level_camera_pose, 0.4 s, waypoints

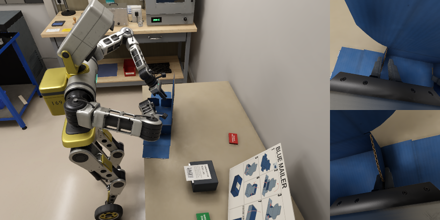R -33 927 813, 32 95 -2, -5 0 -100, 3. L 0 854 1046, 57 82 -4, -6 0 -100, 18. Base. Camera 945, 0 68 73, 100 0 0
R492732453532595498495500400003 L500714511557582496494500400018 B500500500

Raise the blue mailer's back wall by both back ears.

R492734453533595498494500400000 L495709529529596499494500400000
